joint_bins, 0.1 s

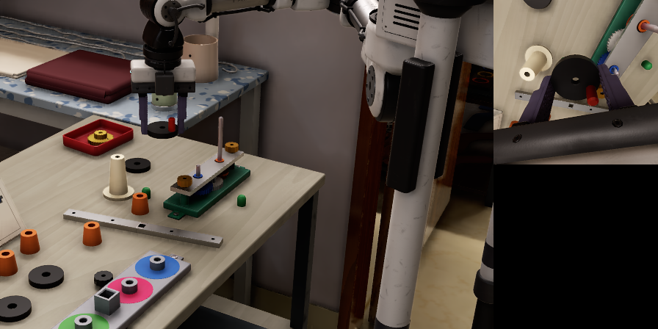R joints 43 100 -88 116 -81 87 109, 664 120 134, 1 0 -100, -58 -81 -1, 55. Torso joints 623. Base. Camera -397 1015 716, 62 -66 -43, -71 -70 4

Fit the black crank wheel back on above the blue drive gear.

136 126 125 141 123 124 126 104 128 128 128 128
